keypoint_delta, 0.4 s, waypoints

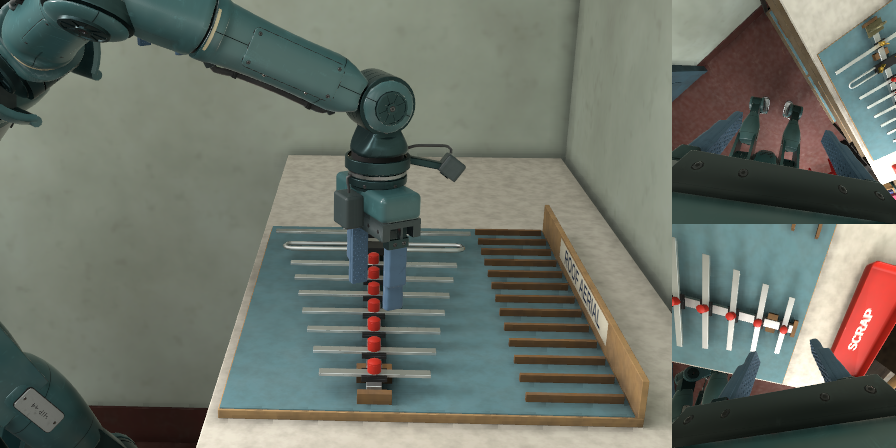R 45 413 930, 0 100 0, 44 0 -90, 70. L -279 227 1466, 0 100 0, 64 0 -77, 110. Base. Camera 564, 0 34 94, 100 0 0

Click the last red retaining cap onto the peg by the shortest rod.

R501474500499499500499500500 L500500500 B500500500
